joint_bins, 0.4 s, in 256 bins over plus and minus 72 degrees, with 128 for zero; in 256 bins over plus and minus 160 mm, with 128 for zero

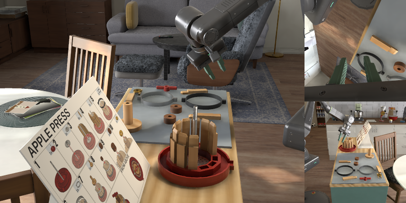R joints -55 35 88 -17 92 -87, 372 228 207, -8 -62 -78, 51 65 -56, 33. Torso joints 506. Base. Camera -166 1294 561, 56 -74 -36, -80 -60 -1

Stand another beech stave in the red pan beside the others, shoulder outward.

128 128 128 128 128 128 76 128 175 64 128
